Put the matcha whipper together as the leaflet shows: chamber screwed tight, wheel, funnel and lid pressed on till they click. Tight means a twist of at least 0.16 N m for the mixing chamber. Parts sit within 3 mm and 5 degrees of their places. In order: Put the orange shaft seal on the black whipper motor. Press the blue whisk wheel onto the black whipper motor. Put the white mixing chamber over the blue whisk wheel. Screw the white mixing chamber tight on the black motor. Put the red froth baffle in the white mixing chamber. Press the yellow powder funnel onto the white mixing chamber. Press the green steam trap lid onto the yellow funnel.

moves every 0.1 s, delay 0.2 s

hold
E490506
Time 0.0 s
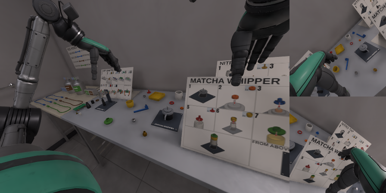C526 R557522312500600500564500577096t515488623i521606624m504606625r487607622l472604602e589514235 L460517353500600499436499423096t515512623i521394624m504394625r487393622l472396602e400533306 E540516

E467520
E441536
E427544
E437538
hold
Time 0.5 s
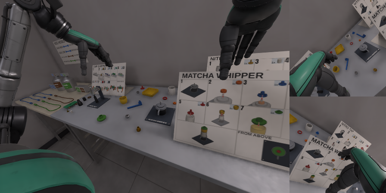C532 R546519320500600500553500585096t515488623i521606624m504606625r487607622l472604602e587512247 L443514347500600499447499415096t515512623i521394624m504394625r487393622l472396602e391531292 E532521

hold
hold
hold
hold
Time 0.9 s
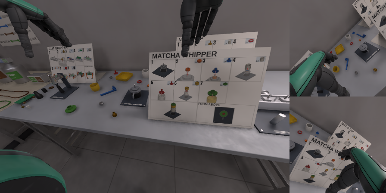C539 R530517327500600500538500593096t515488623i521606624m504606625r487607622l472604602e583509262 L424512336500600499462499407096t515512623i521394624m504394625r487393622l472396602e382528274 E522527

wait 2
B501499501
B505497502
B511495505
L502500501 B517492507
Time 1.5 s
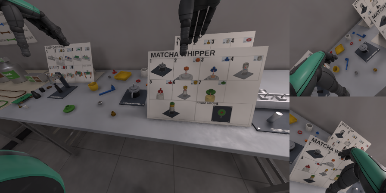C539 R529517327500600501537499593096t515488623i521606624m504606625r487607622l472604602e583509263 L424512336500600499463499407096t515512623i521394624m504394625r487393622l472396602e382528274 E522527

B522489510
B527486512
B532484515
B536482516
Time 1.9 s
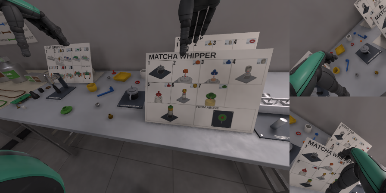C539 R529517327500600500538500593096t515488623i521606624m504606625r487607622l472604602e583509263 L424512336500600499463499407096t515512623i521394624m504394625r487393622l472396602e382528273 E522527

B539481517
B540481518
B541480519
B542479519
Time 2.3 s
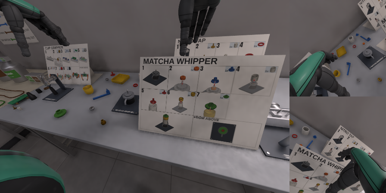C539 R529517327500600500537500593096t515488623i521606624m504606625r487607622l472604602e583509263 L424512336500600499463499407096t515512623i521394624m504394625r487393622l472396602e381528273 E522527

B542479519
B540481518
B537482516
B534483515
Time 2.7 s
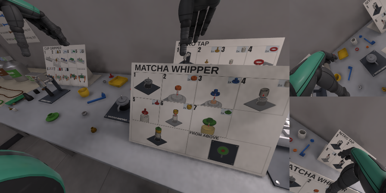C539 R529517327500600500537500593096t515488623i521606624m504606625r487607622l472604602e582509263 L424512336500600499463499407096t515512623i521394624m504394625r487393622l472396602e381528273 E522527

B530485514
B525488511
B519490508
B514493506
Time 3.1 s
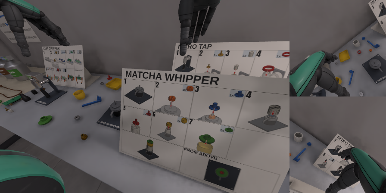C539 R529517327500600500537500593096t515488623i521606624m504606625r487607622l472604602e582509262 L424512336500600499463499407096t515512623i521394624m504394625r487393622l472396602e381528273 E522527

B508496504
hold
hold
hold
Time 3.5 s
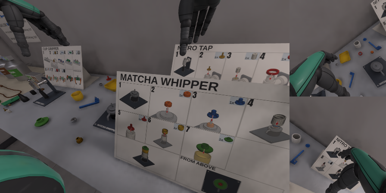C539 R529517327500600500537500593096t515488623i521606624m504606625r487607622l472604602e582509262 L424512336500600499463499407096t515512623i521394624m504394625r487393622l472396602e381528273 E522527

R500499499
hold
hold
hold
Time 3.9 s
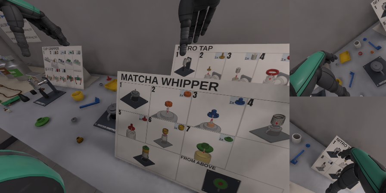C539 R529517327500600500537500593096t515488623i521606624m504606625r487607622l472604602e583509263 L424512336500600499463499407096t515512623i521394624m504394625r487393622l472396602e381528273 E522527

hold
hold
Li498500500m500512501r500507501l500501501
Li496500500m500543488r500533498l502518507
Li495500500m502559464r502561474l505549500
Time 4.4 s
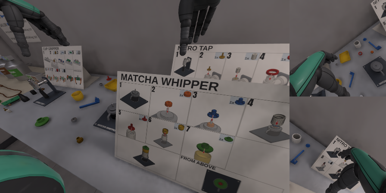C539 R529517327500600500537500593096t515488623i521606624m504606625r487607622l472604602e583509263 L424512336500600499463499407096t515512623i521394624m504394625r487393622l472396602e381528273 E522527

Lm502545454r502555453l507563474
Li498500500m502520465r504531452l505544454
Lr502506471
Lm500502493r500501491l501501482
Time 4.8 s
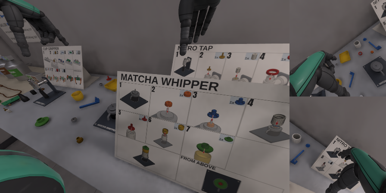C539 R529517327500600500537500593096t515488623i521606624m504606625r487607622l472604602e583509263 L424512336500600499463499407072t515512623i516396624m506454586r490457587l477456592e381528273 E522527

Lm500501495r500500494l501500493
L506507501t500495501i500505501l501500496
L519522503t500490501i500510501m500500499l500499497
L531535506t500488501i500511501
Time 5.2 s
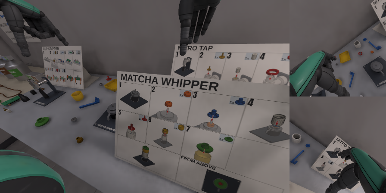C539 R529517327500600500537500593096t515488623i521606624m504606625r487607622l472604602e583509263 L424512336500600499463499407072t515512623i516395624m506457575r490460568l479462562e381529273 E522527

L538539511t500489500i499513496
L541538516t500489494i499513488
L542535521t500488487i501514483
L543533524t500488484i501510487
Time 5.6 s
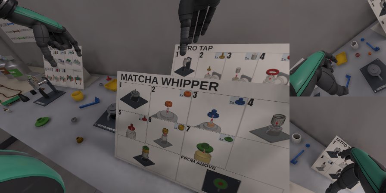C539 R529517327500600500537500593096t515488623i521606624m504606625r487607622l472604602e583509263 L437526339500600499463499407049t515498624i515411623m506457574r490460566l479461560e382533275 E522527

L544531526t501491487i502509493
L544530527i500503498
L544530528502500499500t500495498i500503500
L544531528t500497499i500501500
